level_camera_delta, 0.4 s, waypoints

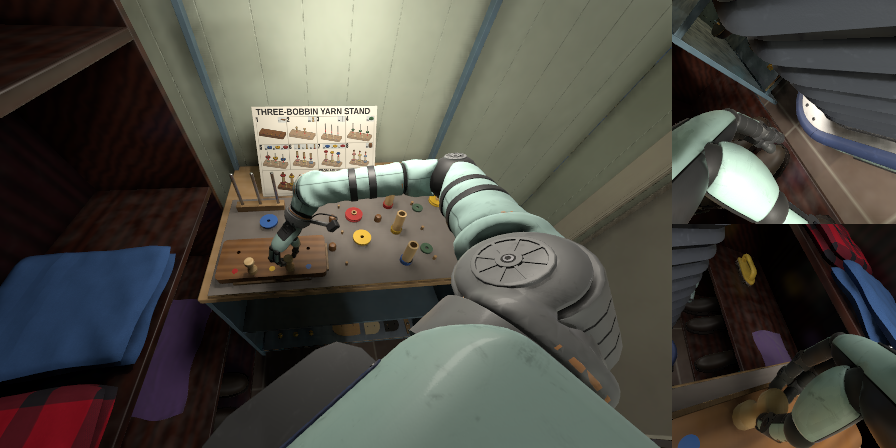R -106 522 308, 1 100 0, -78 1 -62, 18, tips 12 23 104, 18 54 105, 4 53 105. L -212 969 -207, 4 96 -28, 13 -28 -95, 81, tips 13 10 103, 18 -89 104, 3 -90 105. Base. Head -36 48. Camera 1436, 3 77 63, 100 -3 0

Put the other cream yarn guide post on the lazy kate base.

R502501500500596500486t501512497i499493498m500495498 L500500500t500500500 B500500500
